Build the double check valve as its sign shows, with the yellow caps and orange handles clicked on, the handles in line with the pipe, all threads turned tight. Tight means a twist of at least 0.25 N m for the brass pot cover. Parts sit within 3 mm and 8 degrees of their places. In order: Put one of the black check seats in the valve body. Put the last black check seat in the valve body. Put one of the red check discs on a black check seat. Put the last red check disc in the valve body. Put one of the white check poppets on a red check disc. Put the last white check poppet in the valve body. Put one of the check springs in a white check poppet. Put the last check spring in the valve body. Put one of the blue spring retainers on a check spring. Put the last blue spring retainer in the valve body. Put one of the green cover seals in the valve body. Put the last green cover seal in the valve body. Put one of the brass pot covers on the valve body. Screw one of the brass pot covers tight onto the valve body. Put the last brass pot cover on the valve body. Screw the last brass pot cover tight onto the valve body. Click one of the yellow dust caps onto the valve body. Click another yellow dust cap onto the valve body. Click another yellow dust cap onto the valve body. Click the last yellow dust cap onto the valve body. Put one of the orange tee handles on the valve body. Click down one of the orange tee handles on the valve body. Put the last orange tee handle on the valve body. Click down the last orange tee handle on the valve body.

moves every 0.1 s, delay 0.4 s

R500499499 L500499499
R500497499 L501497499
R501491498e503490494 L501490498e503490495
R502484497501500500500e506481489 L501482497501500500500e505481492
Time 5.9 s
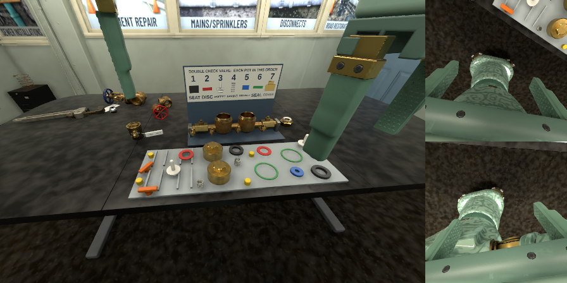C536 R540527283499600500592500538110e600508299 L463517287501600500593499538110e414487239 E478536

R502477496e505475487 L502476495e507476490
R501473498e504473487 L501474497e510476491
R500476500e503476489 L500476500e509478492
R500480500e503479491 L499480500e507480494
R500481499e503480492 L500481500e506481494
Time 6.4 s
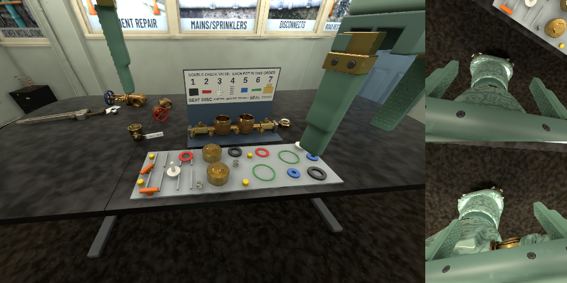C536 R539526285499600501592500538110e600507299 L462516289501600501593499538110e415486239 E478536

R500481499e503479492 L500481500e506480495
R500480500e503477491 L500480500e507479494
R500480501e502478491 L500480500e507480495
R499482501e502479493 L499482500e506481496
R499484501e502480494 L499484501e505482496
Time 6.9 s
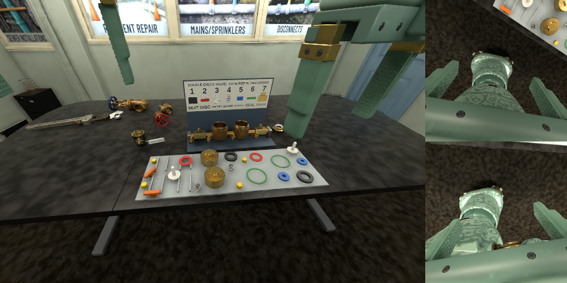C536 R537525290499600501592500538110e599506299 L460515294501600501593499538110e417487241 E478536

R499487501e503483495 L499488502e504484498
R500494501500500500500e502490497 L500495502e502491500
L500500501500500500500
hold
hold
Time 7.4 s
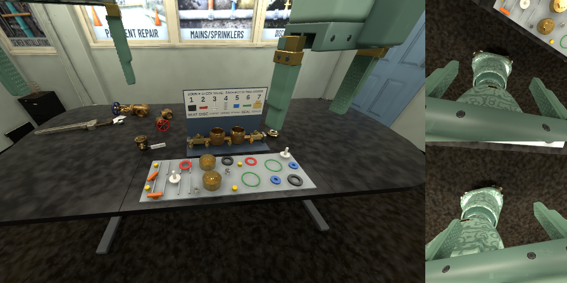C536 R534527297499600501592500538110e598506301 L457517301501600501593499538110e418488245 E478536

L500498498500500500500
R501499499500501500500
R510499504500506500500
R523499509500512500500
R531499509500515500500
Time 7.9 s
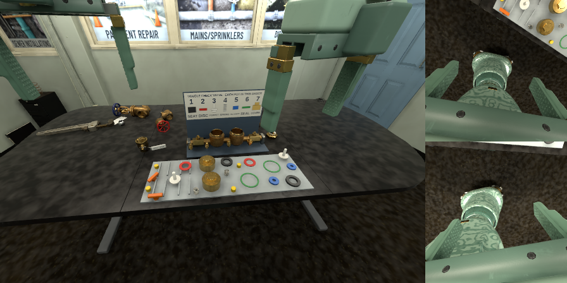C536 R534529298499600500592500538110e598506301 L456519302501600501593499538110e418488245 E478536

R532499507500516500500
R521499504500511500500
R507499501
R501499500501501499500
hold
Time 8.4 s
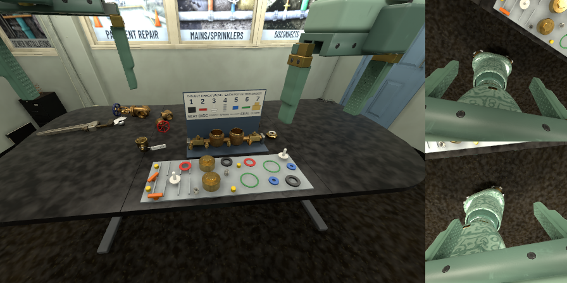C536 R546529302499600500598501517110e608509295 L456519302501600501593499538110e418488245 E478536

R500500499
L501499499
L502500500500499499500
L505501500500499498500
R500499499 L508502500500498496500e499501500
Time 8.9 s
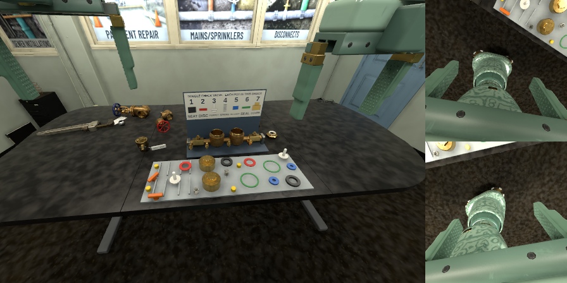C536 R548529303499600501599501514110e609510294 L456519302501600500593499538110e418488245 E478536

L511503500500497494500e498500499
L514504499500496493500e497501499
L518504499500494491500e497502500
L522504500499492488500e497502500
L525503499498491486500e496502500
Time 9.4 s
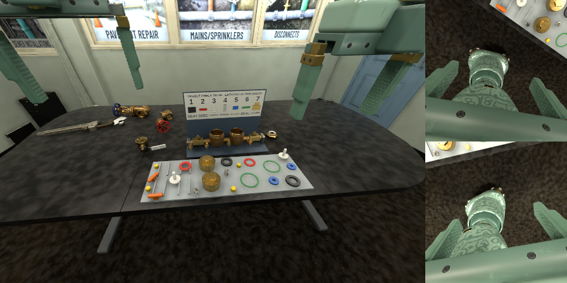C536 R547529303499600501599501514110e609510294 L459520302505600500591495540110e418488246 E478536

L529502498497489484500e495503500
L532499497495487482500e495503501
L535496497493485480500e494503500
L538492497490482478500e494504500
L540488496487480475500e493505501
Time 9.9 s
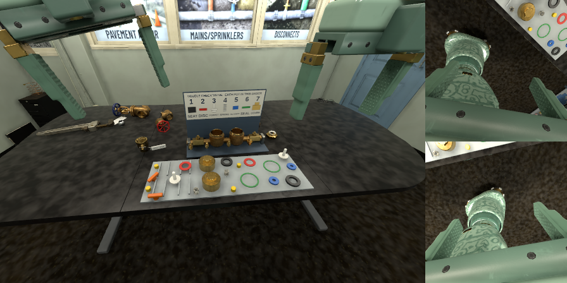C536 R547529303499600501599501514110e609510294 L471522302526597500582478553110e416489246 E478536

L540483497483478473500e492505500
L538478499478475472500e492505501
L536473502473474471500e492505500
L531469506469473470500e493505501
L524467512464472470500e491507501
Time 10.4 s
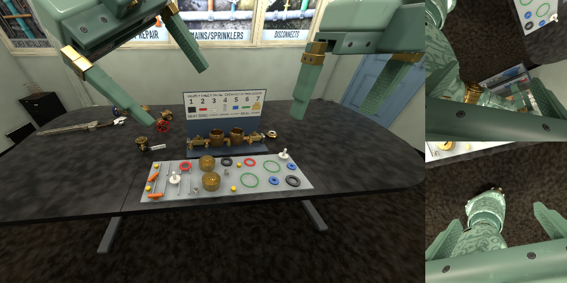C536 R548529302499600501599501514110e609510294 L492518301563577499546464581110e414490246 E478536

L517467518459471469500e491507501
L510470523455471469500
L501477529452471469500
L493485533449471469500
L487496535448472470500
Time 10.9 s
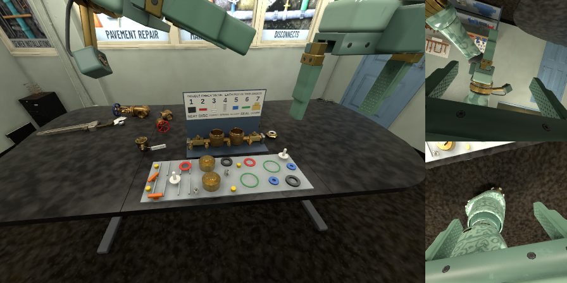C536 R547529303499600501599501514110e609510294 L509501306595528510483522596110e410493247 E478536

L483507534447472471500
L481519529448473473500
L479530524448472475500
L477540517450471477500
L474549509451470478500
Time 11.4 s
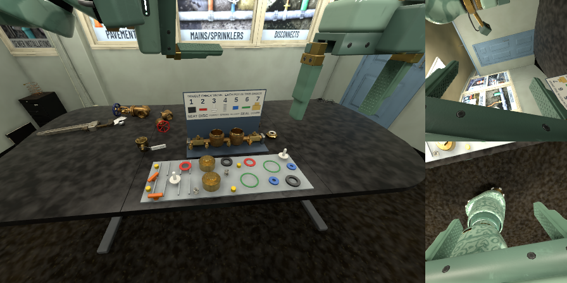C536 R547529303499600501599501514110e609510294 L506495322589503545482594530110e407496247 E478536

L471557501451469480500e499499498
L470562492453468482500e500498498
L471563482455467485500e500499499
L471561473457467488500e500500500
L473557466461468491500e500500500
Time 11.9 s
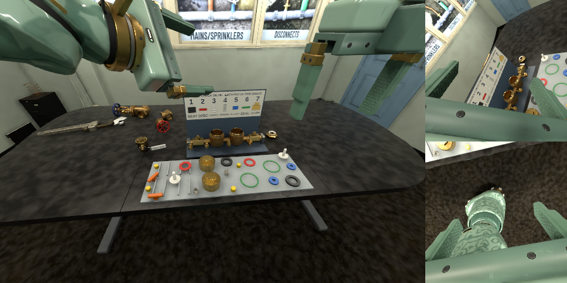C536 R547529303499600501599501514110e609510294 L493516332561528574537573442110e405495245 E478536

L475551461464470494500e500501500
L477544458467472497500e499501500
L479536457470474499500e500501501
L481529457474476502500e500500501
L483524458477479503500e500501501
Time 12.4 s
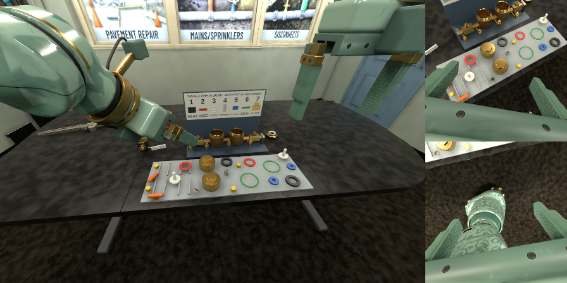C536 R547529303499600501599501514110e609510294 L478550319530574560586506449110e404495244 E478536

L485519461479481504500e500501501
L487513467483484504500e501500501
L489509471486487504500e501500501
L491506476489490504500e500500500
L493504482491493503500e501501501
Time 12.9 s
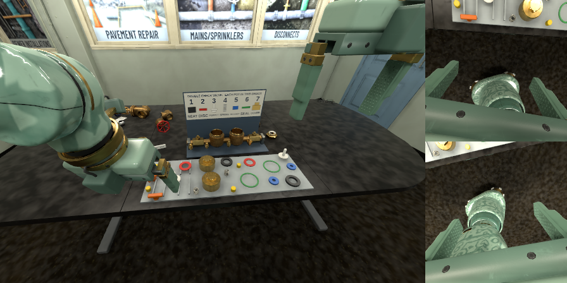C536 R547529302499600501599501514110e609510294 L466568294509597521600492499110e403496244 E478536

L496502488494495502500e502500501
L498501494497497502500e501500501
hold
L501500499
hold
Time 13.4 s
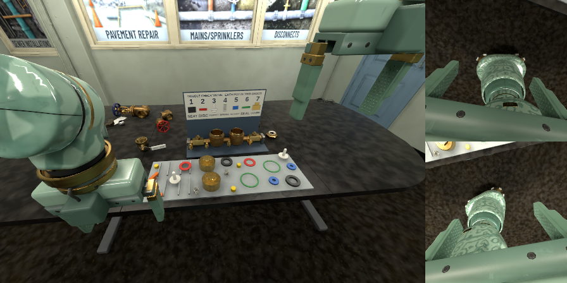C536 R547529303499600501599501514110e609510294 L462572283501600503599499517110e403496244 E478536

hold
hold
hold
B501498500
B502492500
B504484499
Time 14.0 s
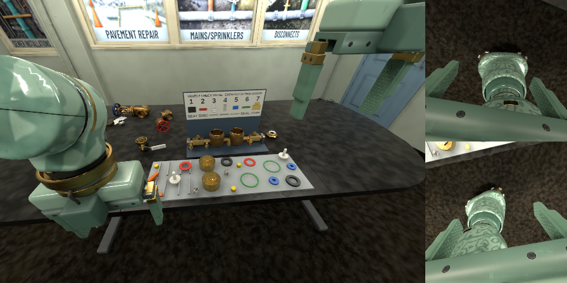C536 R547528302499600501599501514110e609510294 L462572282499600501598500518110e404496244 E478536

B507476498
B509468498
B511461498
B512455498
B514449498
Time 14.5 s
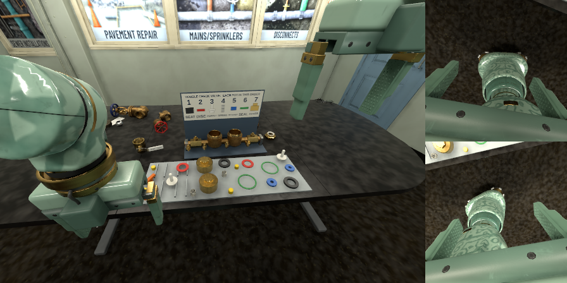C536 R548528302500600501599500514110e608510293 L462572282500600502598500518110e403496244 E478536

B515444497
B517440497
B517438497
B517436496
L499499499 B518434496
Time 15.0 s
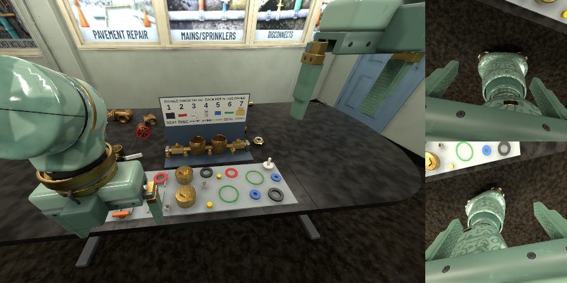C536 R548528302500600501599500514110e606510292 L462572282500600502598500518110e401496243 E478536

B518435497
B518435497
B518437497
B517440497
B515442497
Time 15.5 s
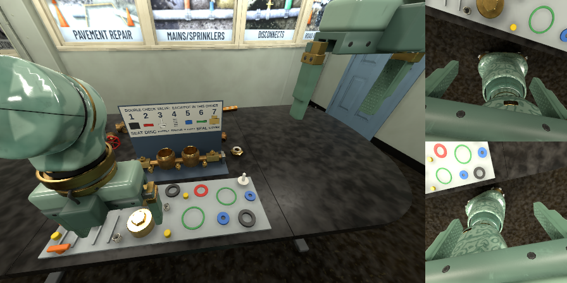C536 R547529302499600501599501514110e605509292 L461572282499600501598500518110e400496242 E478536

B514447497
B513454497
B511460498
B510466498
B508473498
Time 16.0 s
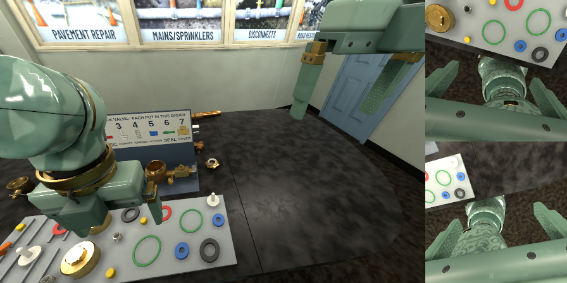C536 R547529302499600500599501514110e606509292 L461572282499600501598500518110e401496242 E478536

B505481499
B503489500
hold
hold
hold
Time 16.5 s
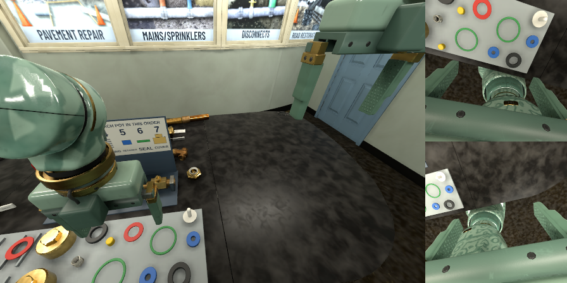C536 R547529302499600500599501514110e608509293 L461572282499600501598501518110e402496243 E478536

hold
hold
hold
hold
E512500
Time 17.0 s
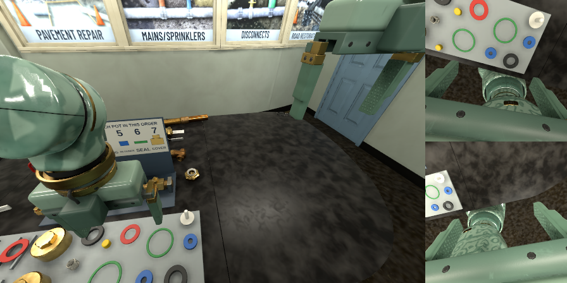C536 R548528302499600501599501514110e609510294 L461572282499600501598500518110e404496244 E478536

E539500
E570500
E590500
E591500
E569500
hold
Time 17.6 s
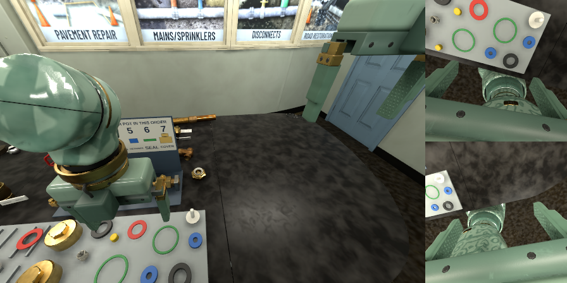C536 R554528298499600501600501505110e614509284 L466572285499600501600500509110e405496253 E483536

hold
hold
hold
hold
hold
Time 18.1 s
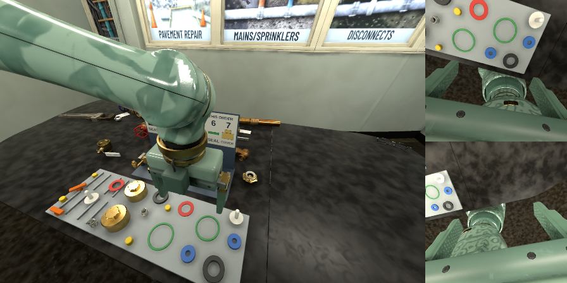C536 R576528273500600501594501467110e627509237 L490572294500600502596500472110e422496287 E505536

hold
L504510494500506500460
L508522489500511500460
L512532485499513500460
L514536482499513500460
L514538481500513500460
L514538481500513499466
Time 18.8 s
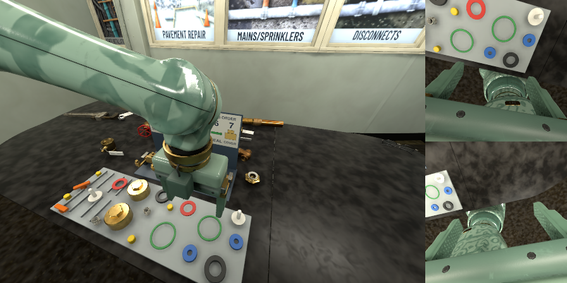C536 R577528272500600501594500466110e627509236 L492575292500600501594500465080e423497289 E506536

L513535483499513499500
L510531486499512500500
L507523490500507500500
L505516494
L502508497
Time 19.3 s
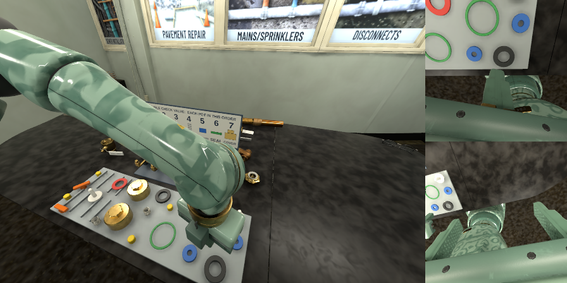C536 R577528272500600501594500466110e627509236 L500596283500600500582500443000e436507298 E506536

hold
hold
hold
hold
L499513500
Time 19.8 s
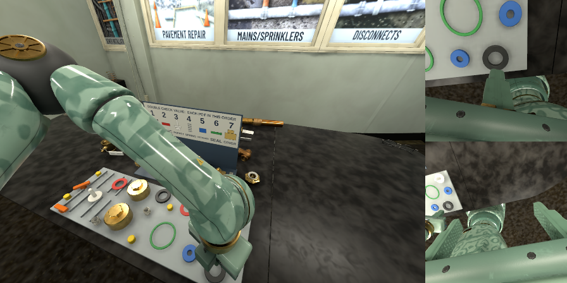C536 R577528272500600501594500466110e627509236 L503606279500600500576500436000e445515301 E506536

L498527500
L499532500
L500530500
L500526500
L500521499
L499514499
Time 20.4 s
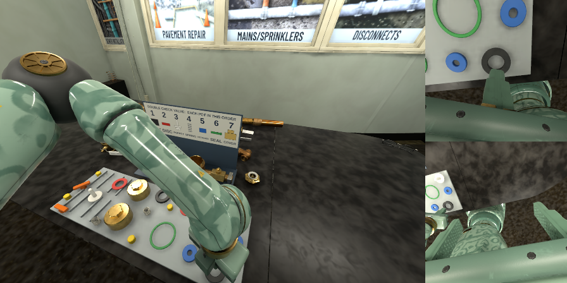C536 R577529272500600501594501466110e627510236 L503613279500600500577500436000e446519303 E506536

L499509500
L500505500
hold
hold
L500505500500500500500
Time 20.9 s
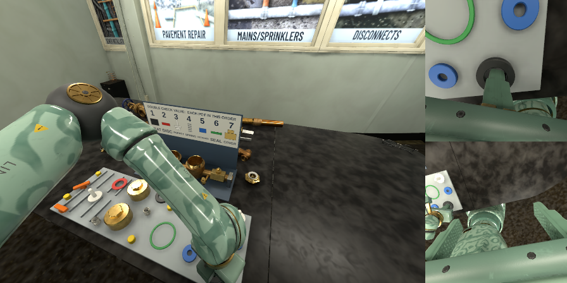C536 R577528272500600501594501466110e627510236 L503625279500600500577500436000e450529305 E506536

hold
hold
L500502500500500500511
L500500500
hold
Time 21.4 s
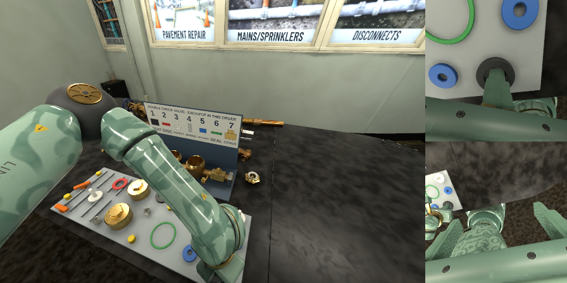C536 R577529272500600501594501466110e627510236 L503625279500600500577500436000e450529305 E506536

hold
hold
hold
hold
hold
L499485500
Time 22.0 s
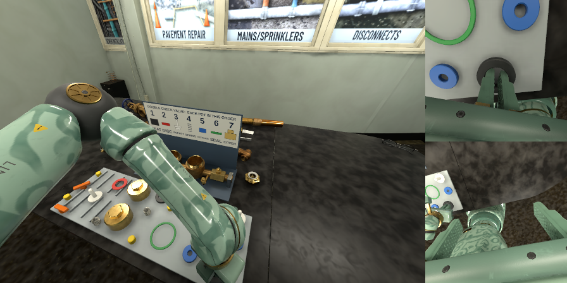C536 R577528272500600501594501466110e627509236 L503625279500600500577500436007e450529305 E506536

L499469502
L496459507500498500500
L493456513500495501500e476471492
L488458522499494501500
L483465530499494500500
L479473537500494500500
L478480541500495500500
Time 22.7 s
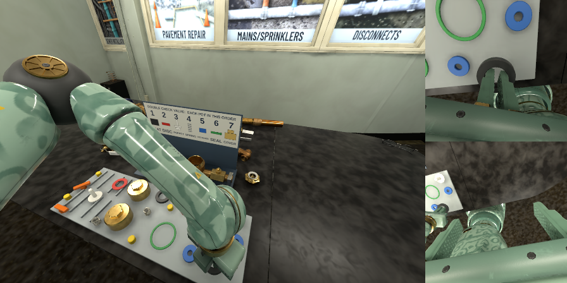C536 R577529272500600501594501466110e627510236 L501611282500600501578500437007e445520303 E506536

L477484542500495501500
L476486543500494501500
L477489543500494500500
L476492544501494500500
L476496544501494501500
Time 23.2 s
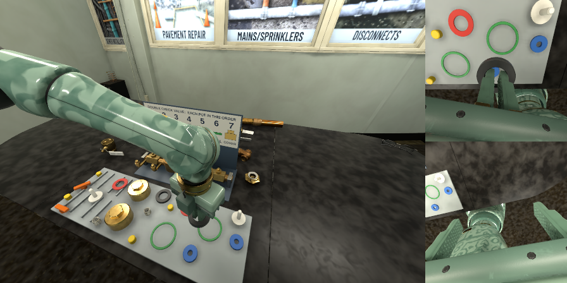C536 R577529272500600501594501466110e627510236 L491595301501600500584499446007e426513299 E506536

L476499544501495501500
L476503545501495500500
L476506544500494500500
L476508544500494501500
L477509543501495501500
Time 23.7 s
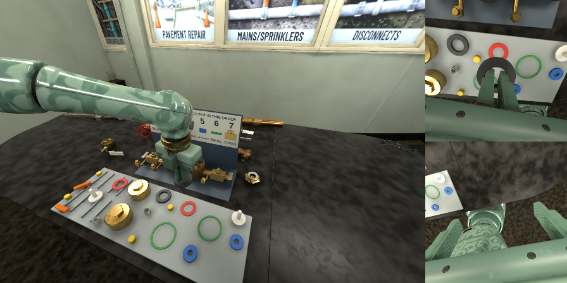C536 R577529272500600501594501466110e627510236 L478591325500600500590500456007e415515297 E506536

L478509542502495500500
L481508538501495500500
L485506529501496500500
L491504519
L496502509
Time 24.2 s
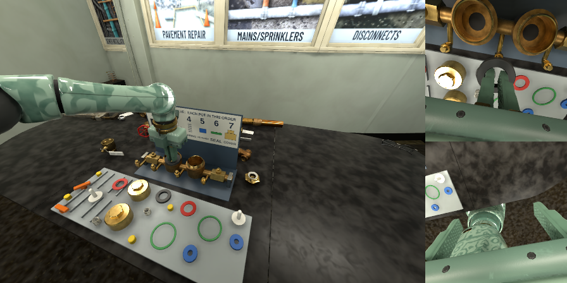C536 R577529272500600501594501466110e627510236 L464595350500600499594500466007e414524300 E506536

hold
L501499500
hold
hold
L501500507
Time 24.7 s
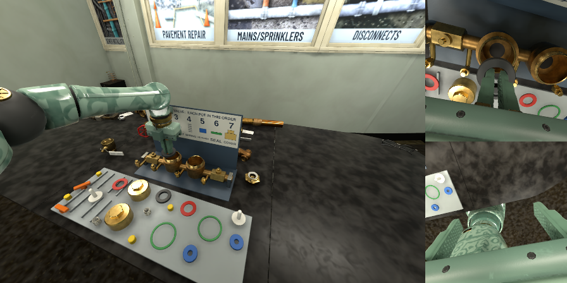C536 R577529272500600501594501466110e627510236 L458597361500600500595500470007e418530303 E506536

L502501514
L502508510
L500515503
L499516499
L500514499
L500519499
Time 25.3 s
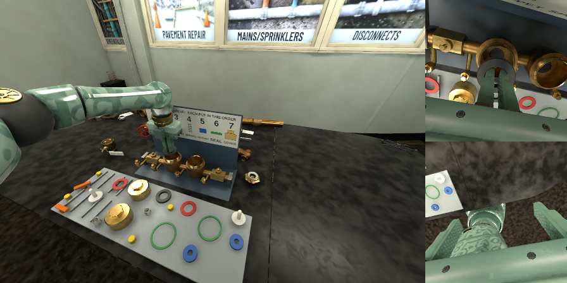C536 R577529272500600501594500466110e627510236 L459598365500600500595500470007e422533304 E506536

L500524499
L500521499e503508502
L500514499
L500506499
hold
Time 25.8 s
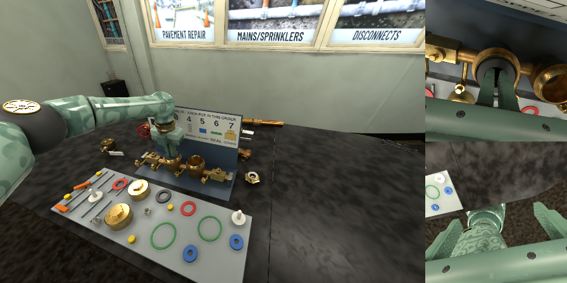C536 R577529272500600501594501466110e627510236 L458607366500600500595500470007e422537305 E506536

hold
L500500499500500500495
hold
hold
hold
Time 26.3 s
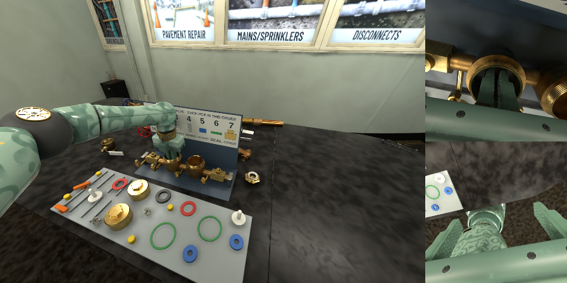C536 R577528272500600501594501466110e627510236 L458613366500600500595500470007e423539305 E506536

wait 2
L499485500
L499469498
L499460490
L498461479
L495475465
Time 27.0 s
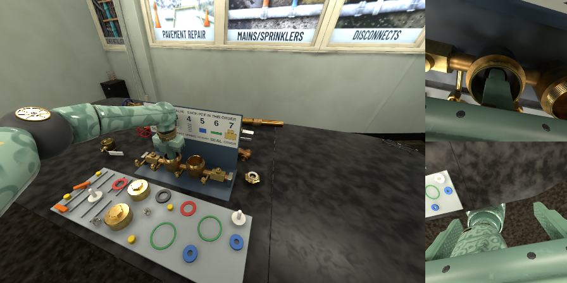C536 R577529272500600501594501466110e627509236 L458613365500600500595500470000e423539305 E506536

L494492453e467480483
L494501447e467484481
L495505448
L496517458
L497528471
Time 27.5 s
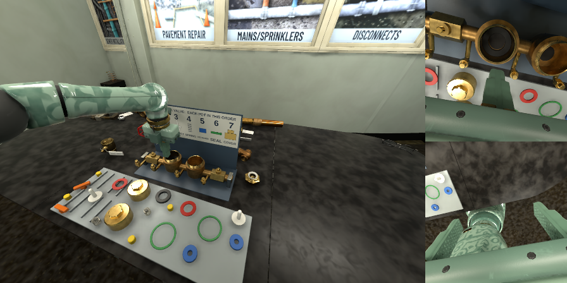C536 R577529272500600501594501466110e627510236 L457596354500600501595500470000e413528301 E506536

L498528483
L499520493499501500500
L500511497
hold
hold
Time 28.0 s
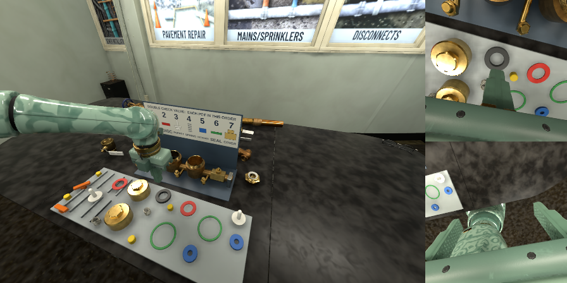C536 R577528272500600501594501466110e627509236 L455605332500600501595500470000e400525293 E506536

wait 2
L501513501
L502527502
L501531501
L500529499
L500521499
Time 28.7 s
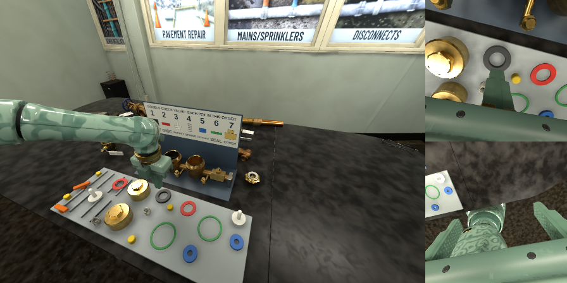C536 R577528272500600501594501466110e627509236 L455609331500600500595500469000e399528294 E506536

L500513500
L500507500
hold
hold
hold
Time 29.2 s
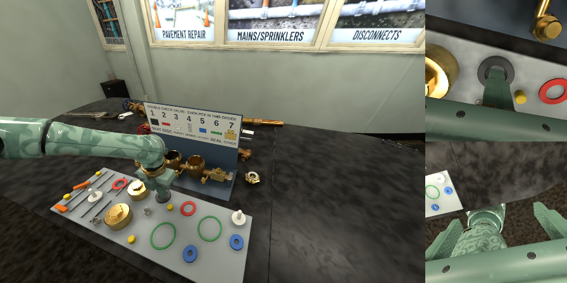C536 R577528272500600501594501466110e627509236 L455624332500600500595500469000e402537297 E506536

L500501499500500500511
L500500499
hold
hold
hold
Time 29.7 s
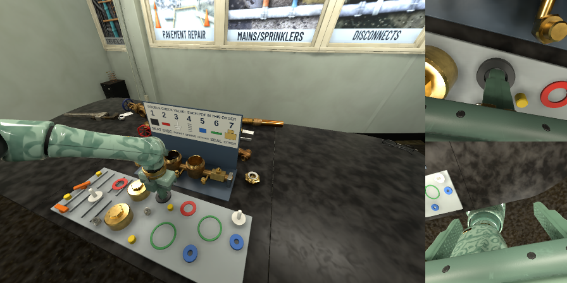C536 R577528272500600501594501466110e627510236 L455625332500600500595500469003e402537297 E506536

hold
L500487500
L500472500
L501460500e498475494
L502454501
L506454505
L512458511
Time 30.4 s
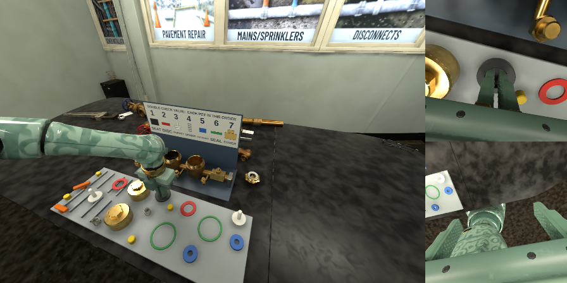C536 R577528272500600501594500466110e627509236 L455621332500600500595500469007e401536296 E506536

L522472520
L530486528
L534496531
L535499532
L533501529
